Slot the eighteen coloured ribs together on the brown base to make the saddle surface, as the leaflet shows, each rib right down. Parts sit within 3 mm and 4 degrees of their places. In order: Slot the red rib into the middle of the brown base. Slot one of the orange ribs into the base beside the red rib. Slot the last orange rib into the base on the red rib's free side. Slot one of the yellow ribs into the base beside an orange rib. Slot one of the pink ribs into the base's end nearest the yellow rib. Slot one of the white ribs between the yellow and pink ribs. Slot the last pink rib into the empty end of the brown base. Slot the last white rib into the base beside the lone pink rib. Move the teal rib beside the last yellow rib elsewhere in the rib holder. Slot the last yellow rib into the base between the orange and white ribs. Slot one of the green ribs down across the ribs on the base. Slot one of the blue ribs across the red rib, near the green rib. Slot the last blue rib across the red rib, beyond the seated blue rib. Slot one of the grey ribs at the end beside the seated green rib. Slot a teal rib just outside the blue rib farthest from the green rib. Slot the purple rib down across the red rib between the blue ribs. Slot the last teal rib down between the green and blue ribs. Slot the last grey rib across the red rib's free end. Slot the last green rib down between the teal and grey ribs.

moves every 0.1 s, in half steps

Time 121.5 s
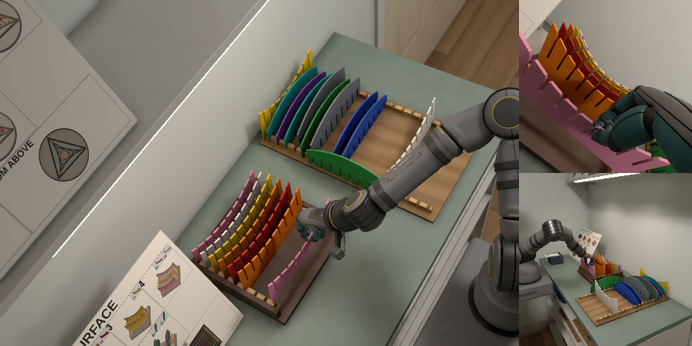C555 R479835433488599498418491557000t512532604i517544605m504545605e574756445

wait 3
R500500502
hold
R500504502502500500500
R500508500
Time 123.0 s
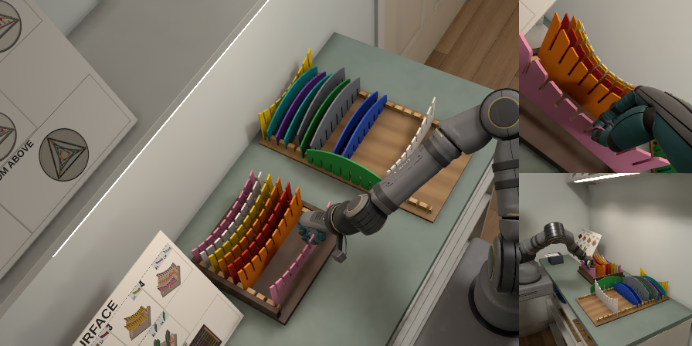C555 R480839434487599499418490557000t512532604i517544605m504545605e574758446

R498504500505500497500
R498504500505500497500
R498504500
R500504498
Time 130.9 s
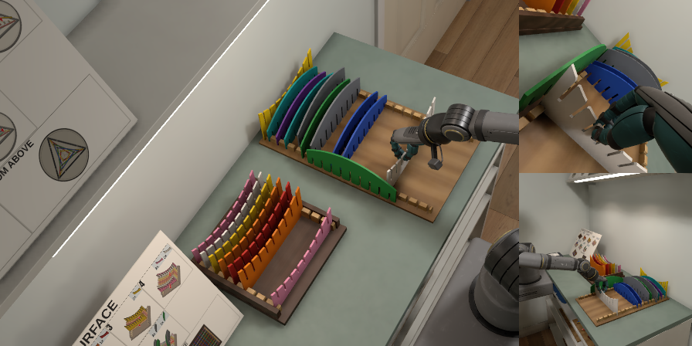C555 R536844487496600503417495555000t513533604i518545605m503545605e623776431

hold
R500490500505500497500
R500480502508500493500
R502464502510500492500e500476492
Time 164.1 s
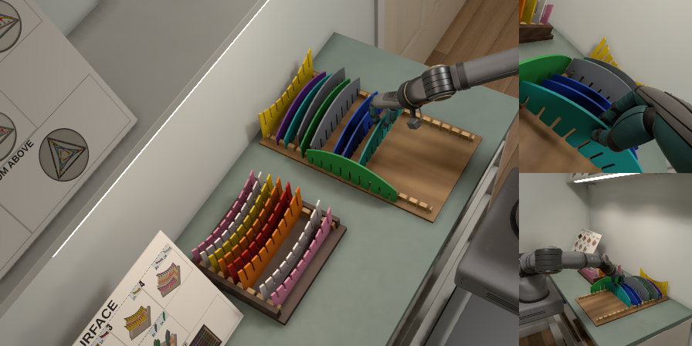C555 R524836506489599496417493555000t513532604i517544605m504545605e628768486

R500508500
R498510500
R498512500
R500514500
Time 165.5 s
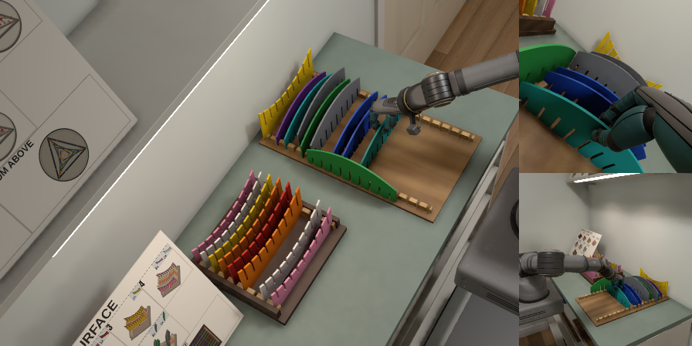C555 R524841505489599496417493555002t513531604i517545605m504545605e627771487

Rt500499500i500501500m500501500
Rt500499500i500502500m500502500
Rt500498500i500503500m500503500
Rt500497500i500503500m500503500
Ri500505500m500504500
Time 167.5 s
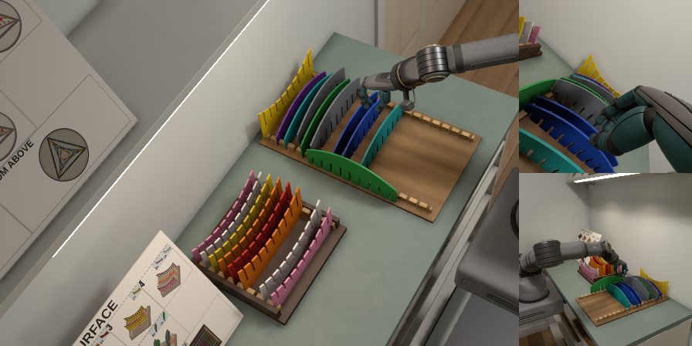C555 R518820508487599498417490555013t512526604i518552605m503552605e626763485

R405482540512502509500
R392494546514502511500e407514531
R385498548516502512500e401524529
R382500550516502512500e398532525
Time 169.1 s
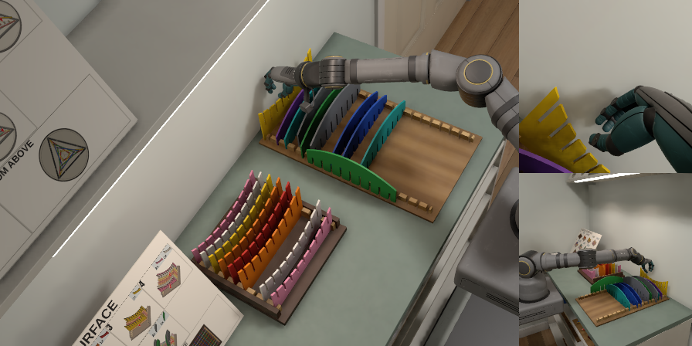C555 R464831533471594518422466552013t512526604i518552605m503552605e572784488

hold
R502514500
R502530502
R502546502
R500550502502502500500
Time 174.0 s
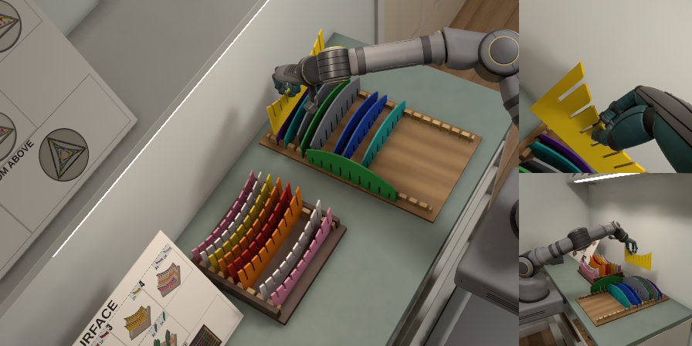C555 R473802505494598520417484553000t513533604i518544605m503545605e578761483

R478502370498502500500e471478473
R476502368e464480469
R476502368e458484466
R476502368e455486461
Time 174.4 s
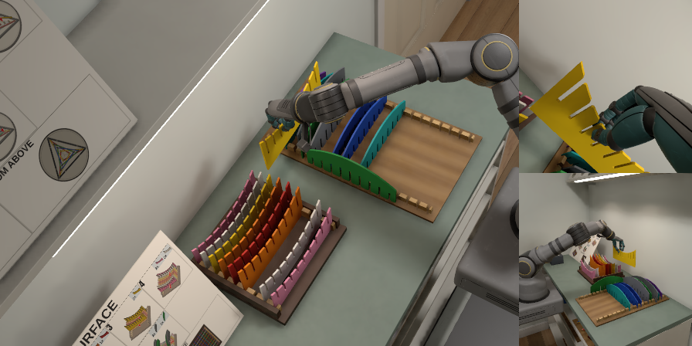C555 R468803482494598519417484554000t513533604i518544605m503545605e572757478

R476502368e452490459
R476502370e447494453
R478502370e445498451
R478502370e442502446
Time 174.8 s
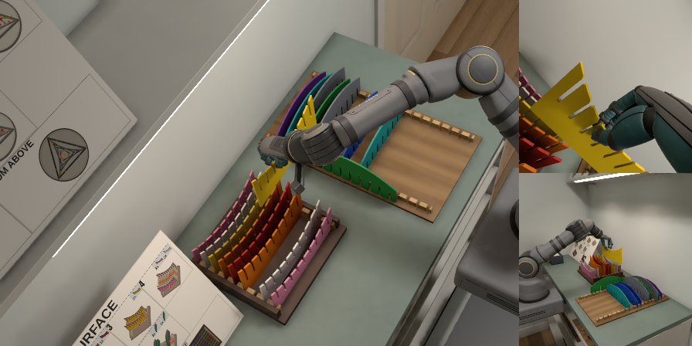C555 R464804459494598519417484554000t513533604i518544605m503545605e564756470

R478502368500500500500e442504440
R477502372e441508434
R480502385e449510435
R483502402e456512441
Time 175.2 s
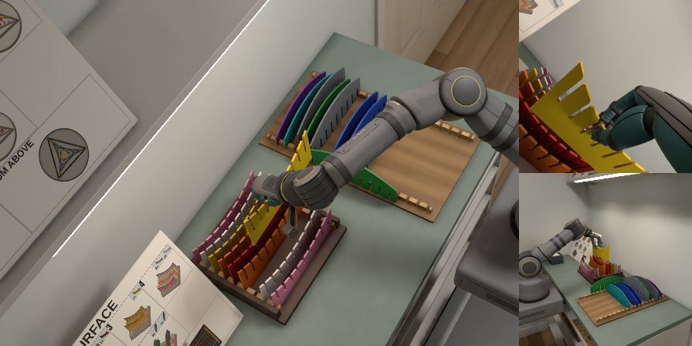C555 R461804437494598519417484554000t513533604i518544605m503545605e554757460

R487504419e464512449
R488510434e471512457
R492518451e476514468
R495522466
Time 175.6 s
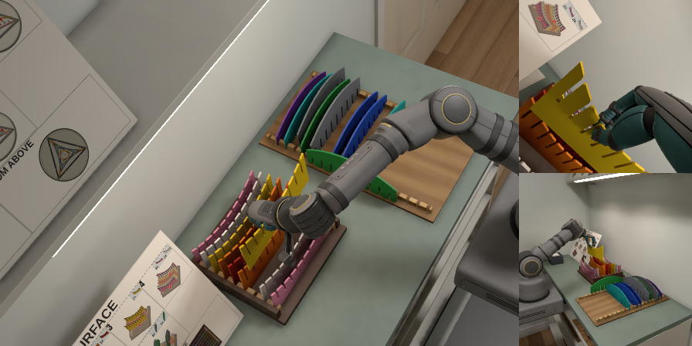C555 R459806425494598519417484554000t513533604i518544605m503545605e548759451

R498518483
hold
hold
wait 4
R501498504
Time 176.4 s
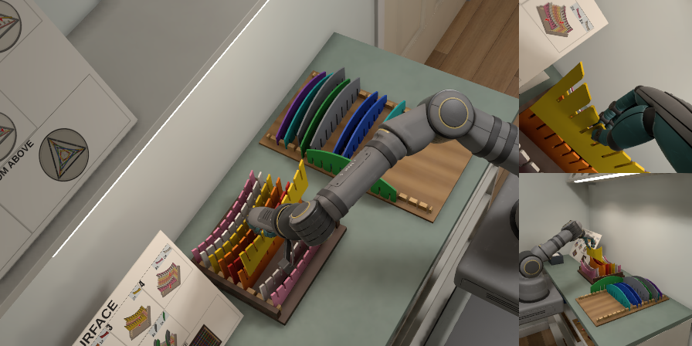C555 R458808424494598519417484554000t513533604i518544605m503545605e547760450

hold
hold
hold
R502512500500502500500
R502530502498502502500
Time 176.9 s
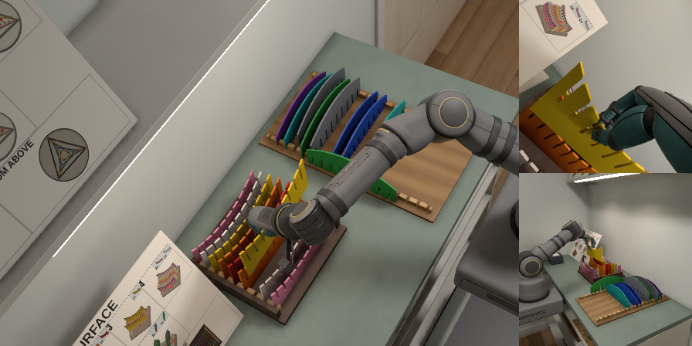C555 R458809424494598519417484554000t513533604i518544605m503545605e547760450

R500552502498502502500
R499566504498502502500
R500576502e487532505
R502580500e487536505
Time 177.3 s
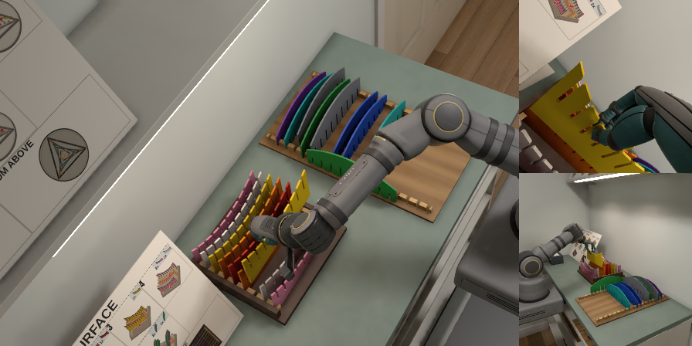C555 R458819424493598518418484555000t513533604i518544605m503545605e545764451

R502570500
R502556502
R502530502
R502514502
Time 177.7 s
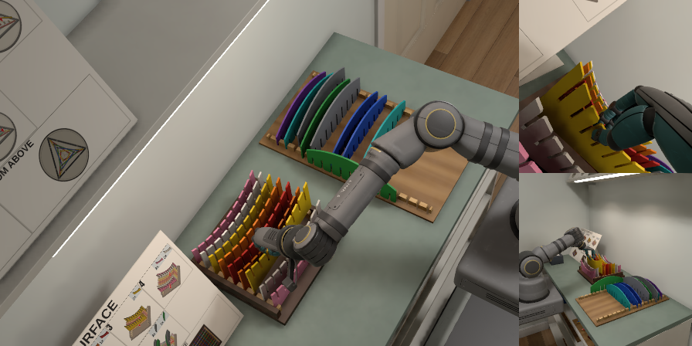C555 R458830424494598518418484555000t513533604i518544605m503545605e544769451

hold
hold
hold
R502500502
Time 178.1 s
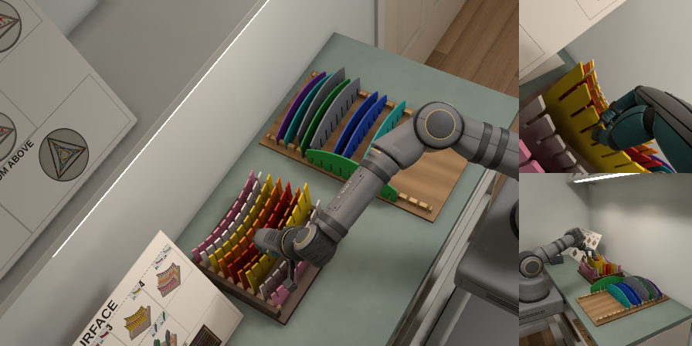C555 R458831424493598518418484555000t513533604i518544605m503545605e544769451

R502504502498500500500
R502508500
R502510500
R500510500
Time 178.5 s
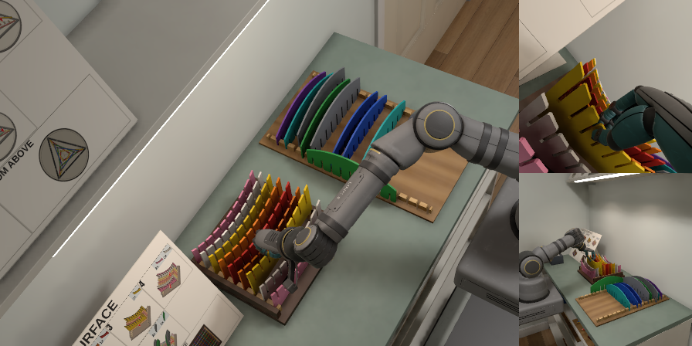C555 R458832424494598517418485556000t513533604i518544605m503545605e543769451

R500508502
R500506500
R498504498
R498504498
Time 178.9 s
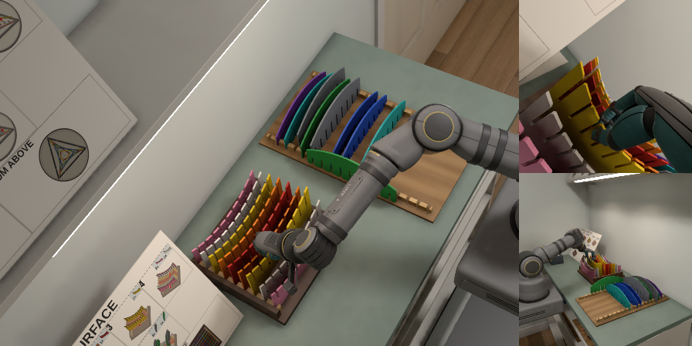C555 R458834423494598517418485556000t513533604i518544605m503545605e543770451

R500504500498500502500
R501504504495500503500
R503502507495500505500
R503502505
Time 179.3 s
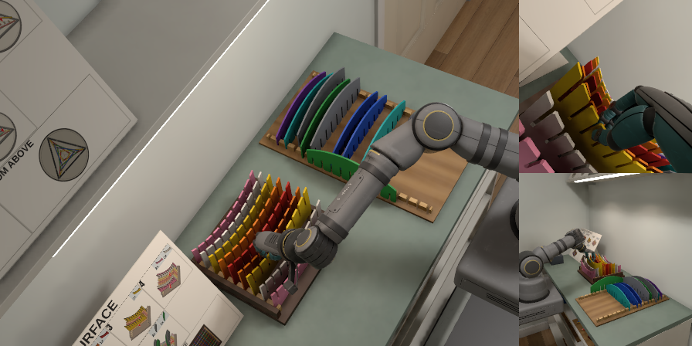C555 R458834424492598515419485556000t513533604i518544605m503545605e543770452

hold
R504502501
hold
R502502502
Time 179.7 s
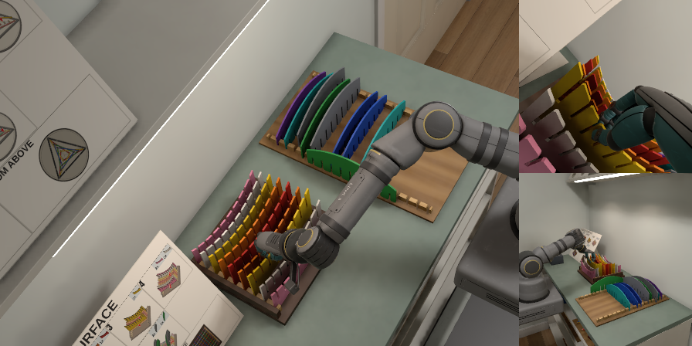C555 R458835424491598515419484556000t513533604i518544605m503545605e544770452

hold
hold
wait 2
R502502502
R502506502
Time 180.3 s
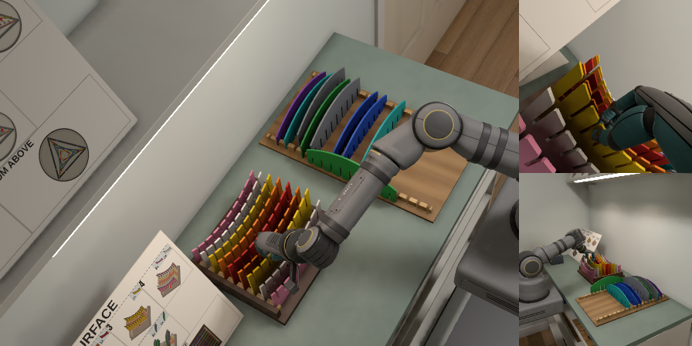C555 R458836424491598515419484556000t513533604i518544605m503545605e544770452

R502510502
R500510500
R502508500501500504500
R502506500504500509500
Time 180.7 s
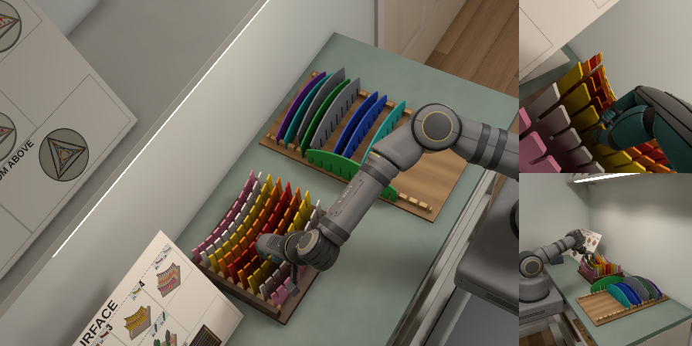C555 R458837424490598515419483556000t513533604i518544605m503545605e543771452

R504506501508500512500
R504506499510500512500t502509497i499494498m500497499
R504504499506500510500t501503499i500498499m500499499
R504502499t500499500i500501500m500501500
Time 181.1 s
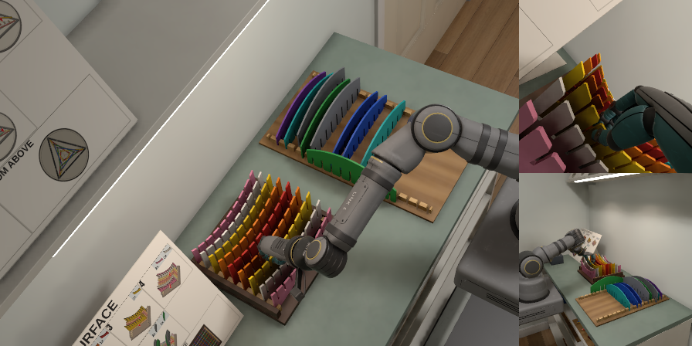C555 R458838424484597520420475555001t512532604i518545605m503546605e543771451

Rt500499500i500501500m500501500
R502500500t500498500i500502500m500502500
Rt500498500i500502500m500502500
Rt500496500i500504500m500504500
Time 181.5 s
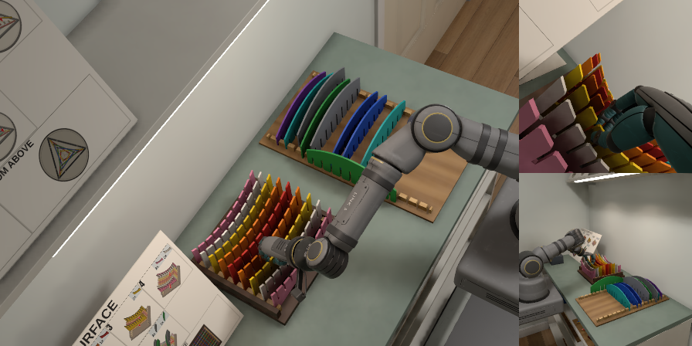C555 R459839423483597520420475555006t512530604i518547606m503548605e543771451

Rt500498500
Rt500498500i500504500
hold
Rm500501500
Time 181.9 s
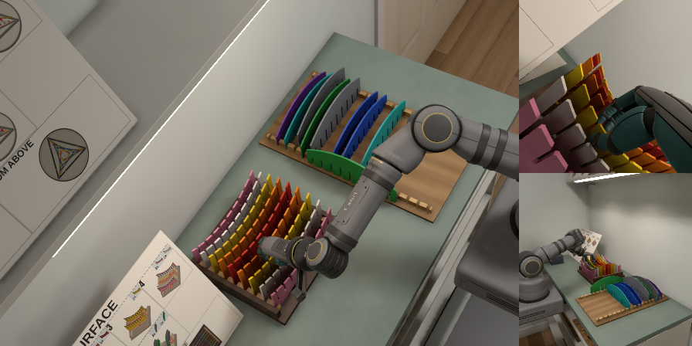C555 R459839423483597520420475555011t512527604i518552606m503551605e543771451

hold
R502496500
R502480500e503496505
R502460502e505488505
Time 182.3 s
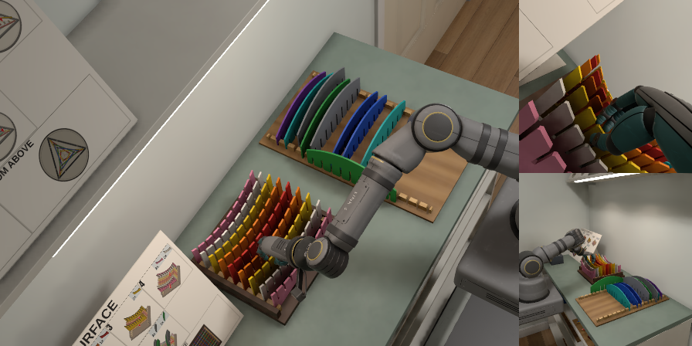C555 R459837423483597520420475555012t512527604i518552606m503552605e543770452

R501430504i499500500e513472507
R503410505500498500500e519460508
R512406513500490498500e532450523
R523420526501480496500e542450540
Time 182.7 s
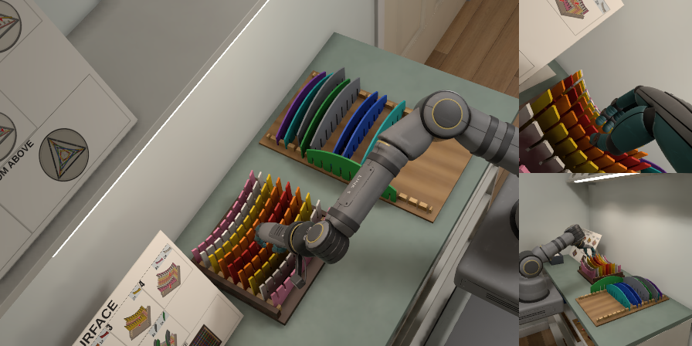C555 R460823424483597519418475552012t512527604i517552606m503552605e546764454

R532448540501472494500
R539474546501466494500
R542492550504462493500
R544498551504458493500
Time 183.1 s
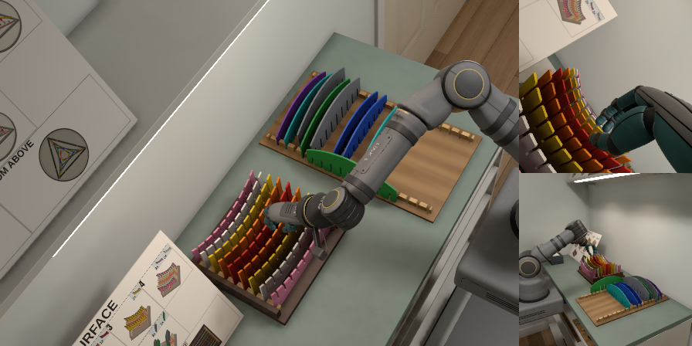C555 R466818432483597517408478534012t512527604i517552606m503552605e557757464

R546500551504458493500e572484561
R546500551504458493500e575490558
R546500551504458493500e575492551
R544498553506458493500e574494545
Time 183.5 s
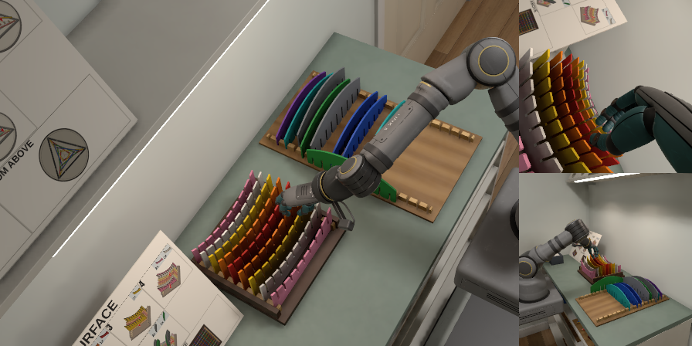C555 R474818441483597516402481508012t512527604i517552606m503552605e569755474

R546498553506460493500
R546500553505460495500
R546500551505460495500
R544500551505458495500
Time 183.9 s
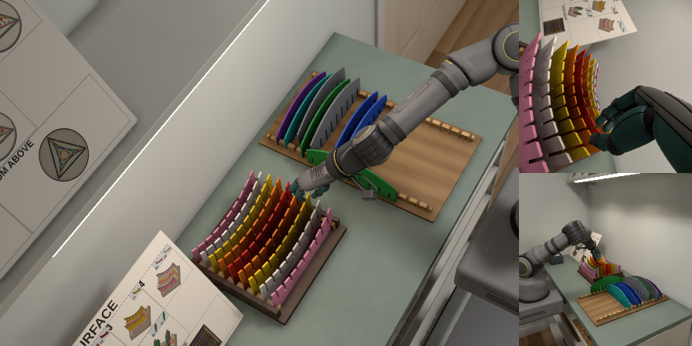C555 R482818450482597515403485483012t512527604i517552606m503552605e582754481

R544500551507458495500
R544500551507458495500
R544500551507458497500
R544498553507458497500
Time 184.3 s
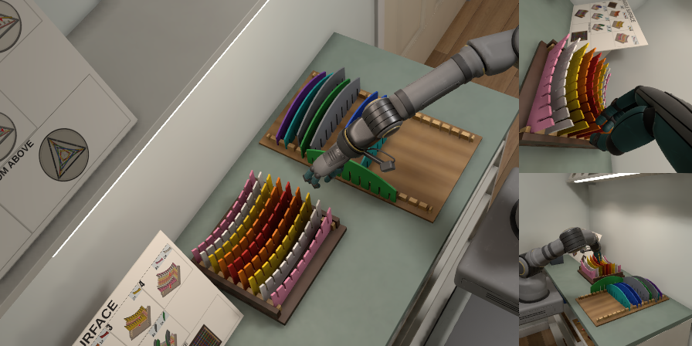C555 R490818459480597514410488459012t512527604i517552606m503552605e594758487

R544500553509458498500
R544500551509458498500
R544500551509458498500
R546500551508458500500e539570519
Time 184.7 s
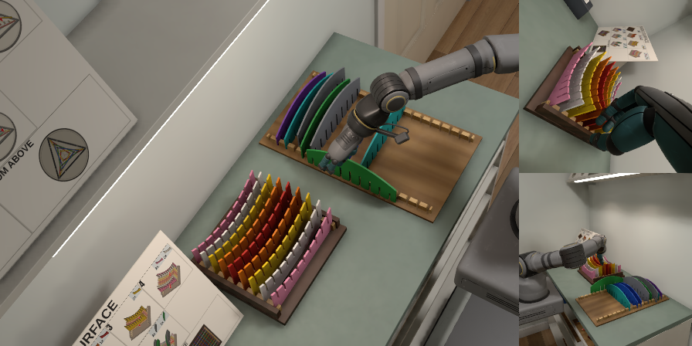C555 R497818468478596514423491437012t512527604i517552606m503552605e603771492

R544500551508460500500e536564514
R545504549508460500500e526558510
R541524546508462500500
R536546541506466501500
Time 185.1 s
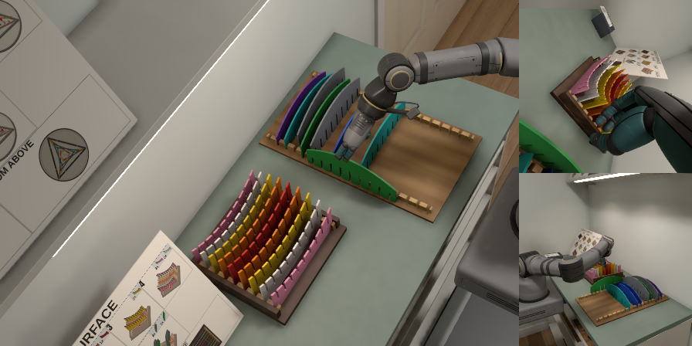C555 R505820476474596513440494420012t512527604i517552606m503552605e608782495

R523558528504478501500
R511554515
R503536505
hold
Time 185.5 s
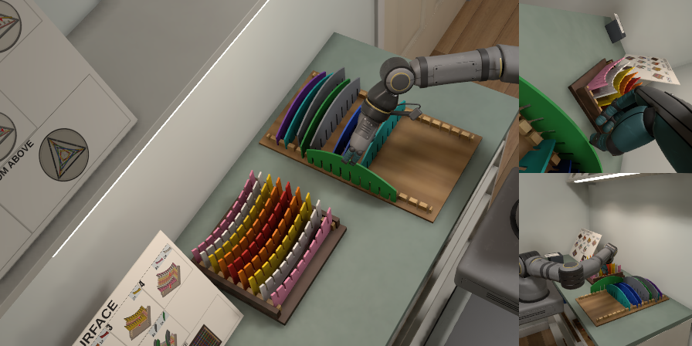C555 R507829479472595512446495416012t512527604i517552606m503552605e610788495

hold
R500500500
hold
hold
hold
R498500500
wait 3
R502510502
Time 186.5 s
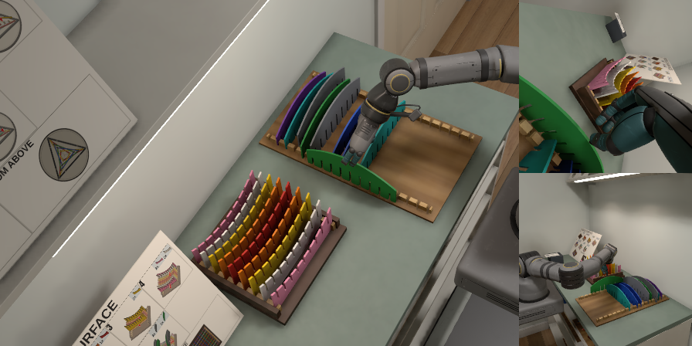C555 R507829479473595512445495416012t512527604i517552606m503552605e610788495

R503522503
R503534505
R502536502
R500532502e500518500
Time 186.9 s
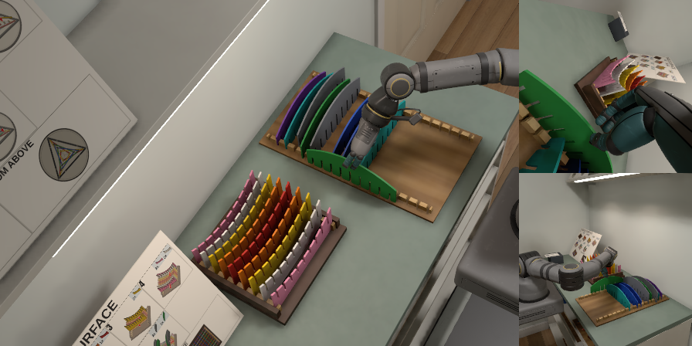C555 R507834479473595512445495416012t512527604i517552606m503552605e610790495

R500522500
R500512500
R500504500
hold
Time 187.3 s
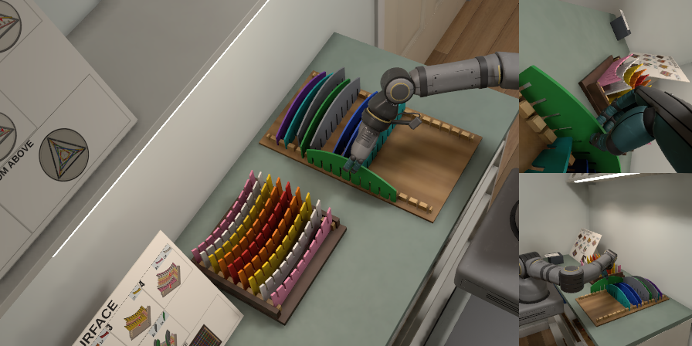C555 R507837479473595512445495416012t512527604i517552606m503552605e610791495

Rt500502500i500496500m500497500
Rt500504500i500494500m500495500
Rt500504500i500494500m500495500
Rt500504500i500493500m500495500
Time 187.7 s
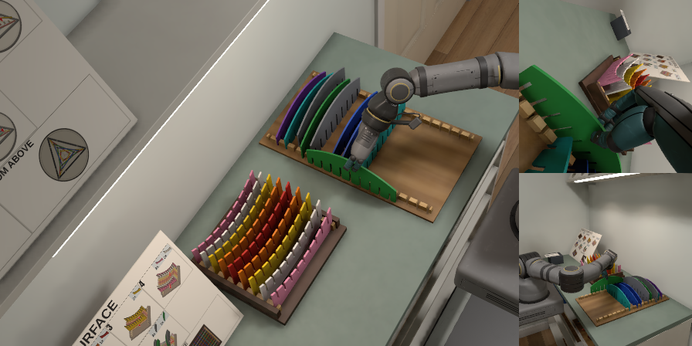C555 R507837479473595512445495416004t512531604i517547606m503547605e610791495

Rt500504500m500495500
Rt500501500m500499500
Rt501505498i500496498m500500499
Rt501509496i500494497m501499498
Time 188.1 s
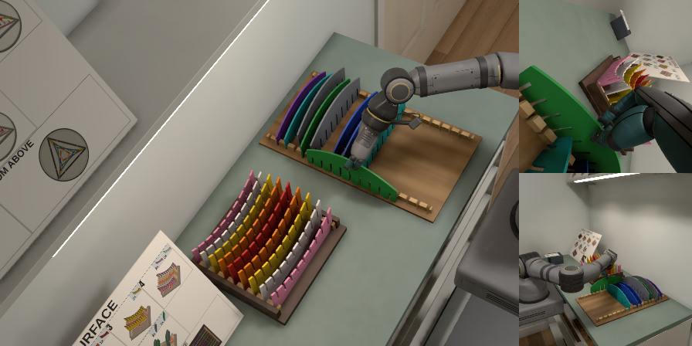C555 R507837479473595512445495416001t512531604i518544606m503545605e610791495

Rt502512495i499493496m501497498
Rt501510496i499493497
hold
Rt501509497
hold
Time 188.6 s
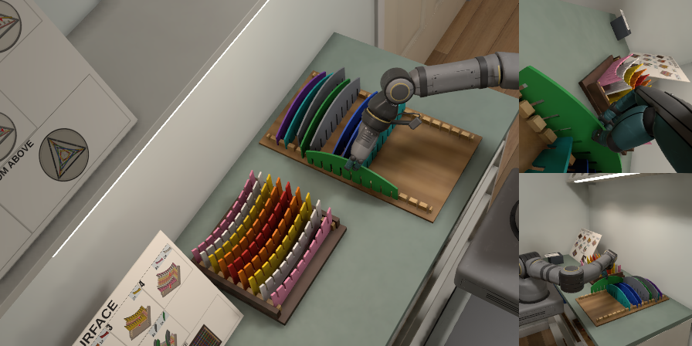C555 R507837479473595512445495416000t512532604i518544605m504545605e610791495

hold
R500484500502500502500
R500466498
R500440498502500502500
R502420500502500502500e504472499
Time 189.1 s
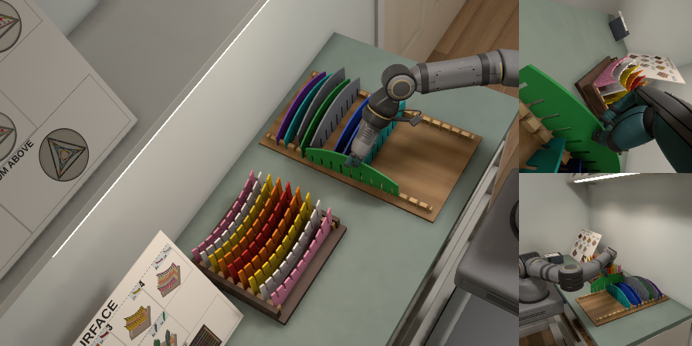C555 R507832479472595513445495416000t512532604i518544605m504545605e611789495

R500396500e500460498
R500380500e490456498
R497376497e484450497
R489380493500500500500e479450495
